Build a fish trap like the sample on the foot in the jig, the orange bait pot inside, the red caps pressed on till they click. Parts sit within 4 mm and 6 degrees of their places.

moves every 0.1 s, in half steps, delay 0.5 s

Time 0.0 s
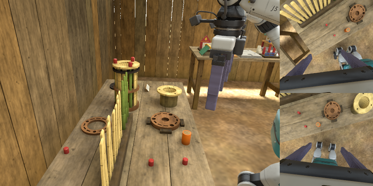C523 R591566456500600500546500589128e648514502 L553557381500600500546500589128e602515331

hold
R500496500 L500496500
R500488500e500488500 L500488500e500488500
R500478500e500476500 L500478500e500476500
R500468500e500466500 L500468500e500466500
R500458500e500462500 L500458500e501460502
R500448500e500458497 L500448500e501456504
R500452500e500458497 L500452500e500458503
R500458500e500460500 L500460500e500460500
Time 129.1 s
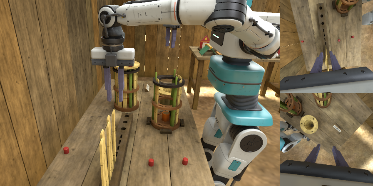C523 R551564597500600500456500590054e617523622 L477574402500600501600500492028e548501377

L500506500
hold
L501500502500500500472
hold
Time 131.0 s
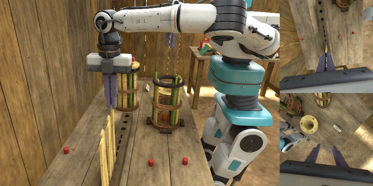C523 R551564597500600500456500590054e617523622 L477569402500600501600500490005e548502377

L529456594502514499500e491470535
L529458594502514499500e489472539
L531460595500512500500e490472543
L531460595500512500500e489472549
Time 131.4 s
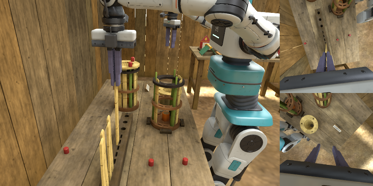C523 R551564597500600500456500590054e617523622 L482555417500600500598500482005e548494381

L531460595502514499500e489474551
L529458594502514499500e489476554
L529460594500514500500e491476560
L529460594500512500500e493476563
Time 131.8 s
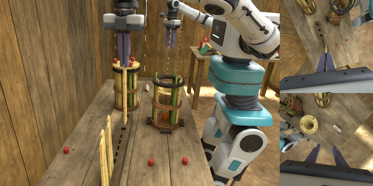C523 R551564597500600500456500590054e617523622 L488546438500600500596500472005e546488389

L529460596502512499500e495478569
L529458596502514499500e498480572
L529460594500514500500e500482576
L535458592501512502500e506482574
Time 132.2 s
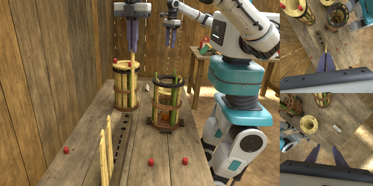C523 R551564597500600500456500590054e617523622 L495537458500600500593500462005e544482401

L542458587501512502500e511484570
L554456577500514500500e518480559
L567456564500514500500e523476546
L574462544502512499500e525476519
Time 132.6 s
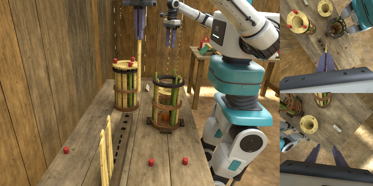C523 R551564597500600500456500590054e617523622 L501528479501600500588499453005e543478418

L572474525502510499500e523478500
L549494511
L524512504
L508514501
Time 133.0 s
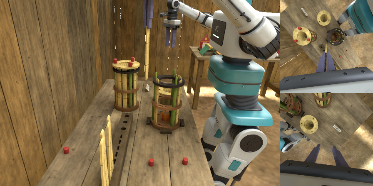C523 R551564597500600500456500590054e617523622 L512520494500600500584500446005e547473431

hold
hold
hold
hold
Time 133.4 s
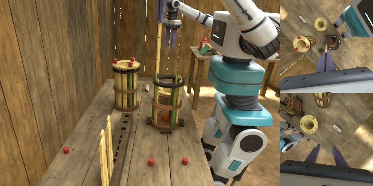C523 R551564597500600500456500590054e617523622 L523518497500600500581500442005e550470430

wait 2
L497510500
L496520498
L496526498
L500530500
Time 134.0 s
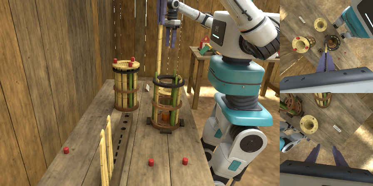C523 R551564597500600500456500590054e617523622 L523518497501600500581500442005e550470430

L501548502
L500568500e485514487
L499584498e483518485
L500592500e480524487
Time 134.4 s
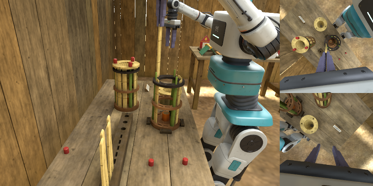C523 R551564597500600500456500590054e617523622 L523523497501600501582500442005e549471428

L500586500e481524492
L500572500
L500562500
L500558500
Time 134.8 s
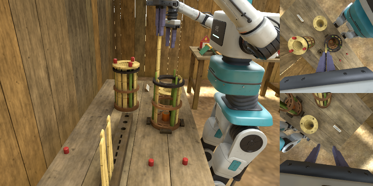C523 R551564597500600500456500590054e617523622 L523536497501600500581500442005e545475426

L500570500e486522501
L500586500e484526505
L500592500e481532507
L500586500e481534507
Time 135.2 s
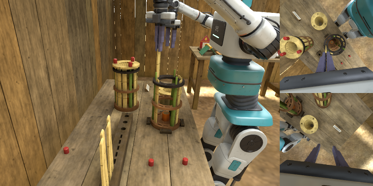C523 R551564597500600500456500590054e617523622 L523554497501600500581500442005e541480424

L500566500e486526508
L500546500
L502534499
L502526499
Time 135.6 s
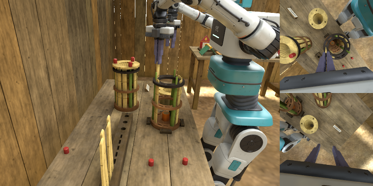C523 R551564597500600500456500590054e617523622 L523572497501600500581500442005e538486425

L500516500
hold
hold
L500502500500500500511
